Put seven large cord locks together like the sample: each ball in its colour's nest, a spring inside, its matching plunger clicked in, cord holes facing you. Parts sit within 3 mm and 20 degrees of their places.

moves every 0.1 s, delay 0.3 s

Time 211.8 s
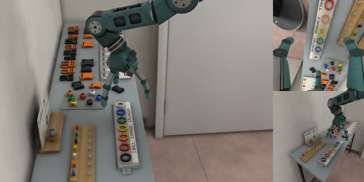C530 R488653503500600500402500521148t500416653i573542653m427542653e531570497

hold
R498501499499498501500t500506500i495497500m505497500
R496502498498495503500t500512500i490494500m510494500
R492504494496490506500t500511500i490494500m510494500
R487506491494484510500t500509500i491495500m509495500
R482507487493476514500t500506500i491495500m509495500
R481507483492468517500t500505500i491495500m509495500
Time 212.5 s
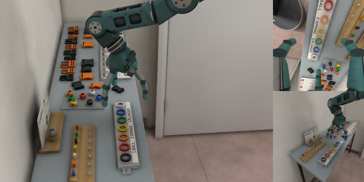C530 R487653502497600498401497516133t500425653i565537653m435537653e531570497

R483505481492462518500t500505500i491495500m509495500
R488503481494460518500t500507500i491495500m509495500
R493501483496460516500t500508500i490494500m510494500
R498500485499459514500t500508500i490494500m510494500
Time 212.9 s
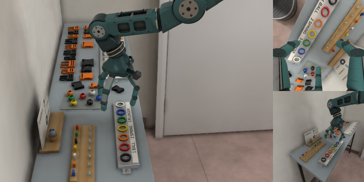C530 R479656496480596482405476478111t500434653i554531653m446531653e535576494

R503499488501458513500t500508500i490494500m510494500
R508499490504458511500t500508500i490494500m510494500
R511498494506458510500t500508500i489494500m511494500
R513497498509458508500t500510500i489494500m511494500
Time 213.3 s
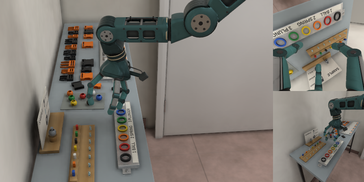C530 R476656488476590463441456432087t500443653i542525653m458525653e543585491

R515496503512459507500t500512500i489493500m511493500
R516496508514459506500t500512500i495497500m505497500
R517495513516460505500t500513499i495497499m505497499
R516492516519461504500t500513499
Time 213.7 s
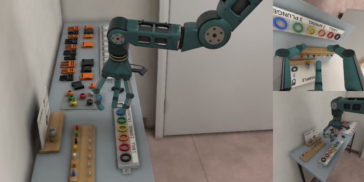C530 R481655487488592462499461408060t500455653i530517653m470517653e553592488

R514490517519466502500t500506498i489494496m511494496
R511490517517473501500t500501500i499499500m501499500
R508493513513481501500t500501500i499499500m501499500
R505495509509488501500t500510497i492495496m508495496
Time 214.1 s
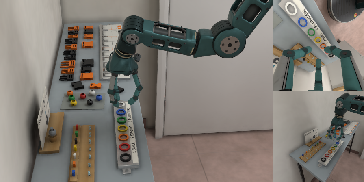C530 R488652493499598482554486417039t500471652i524514652m476514652e563599486

R502497505505494500500t500501501i502501501m498501501
Rt500501500i499500500m501500500
Rt500497502i506504503m494504503
hold
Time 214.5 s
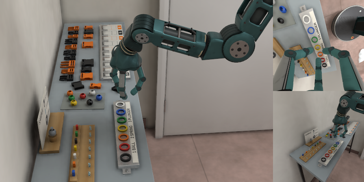C530 R491649498500600500573500432025t500476650i517510650m483510650e569601485

hold
B504500497
B515500488
B530499476
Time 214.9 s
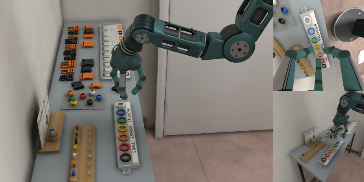C530 R491649499500600500574500433035t500474652i522513652m478513652e570601485

B543499465
R494503503 B552498459
R496503503 B558498454
B560497453
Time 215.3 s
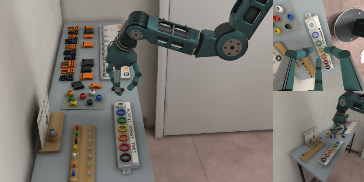C530 R485648506499600501570501429036t500474653i522513653m478513653e564601489

B557498456
B550498462
B540499469
B526499479
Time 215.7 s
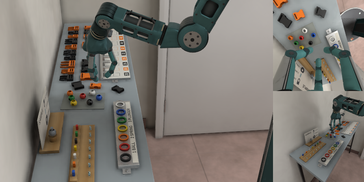C530 R465649532500600500560500420036t500474653i522513653m478513653e542602503

R502498498 B511500491
R503497497
hold
hold
